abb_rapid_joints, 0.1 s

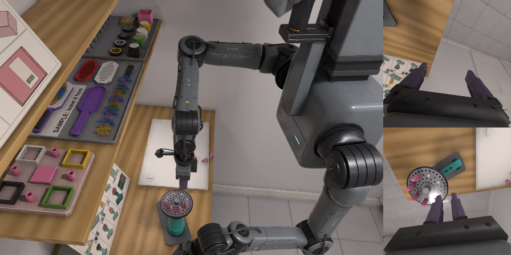R joints 96 12 -110 100 -69 3 8, 423 -13 247, -1 3 -100, -18 -98 -2, 23. L joints -5 0 6 120 4 -86 -10, 478 301 203, 47 6 -88, -2 100 6, 94. Torso joints 723. Base. Camera 514 698 1175, -11 -73 -67, -99 12 4
T_ROB_R: MoveAbsJ [95.6,11.5,-110.1,99.8,-69.0,3.0,7.9], vmax, fine, tool0;
T_ROB_R: g_MoveTo 22.9;
T_ROB_L: MoveAbsJ [-5.2,-0.1,5.8,119.7,4.5,-86.0,-10.2], vmax, fine, tool0;
T_ROB_L: g_MoveTo 94.0;
Set_torso [722.7];
Set_base [0.0,0.0,0.0];

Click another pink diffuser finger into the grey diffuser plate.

T_ROB_R: MoveAbsJ [92.3,20.4,-111.4,106.0,-67.3,-2.0,14.2], vmax, fine, tool0;
T_ROB_L: MoveAbsJ [-5.2,0.0,5.8,119.7,4.5,-86.0,-10.1], vmax, fine, tool0;
Set_base [-0.1,-0.1,0.0];
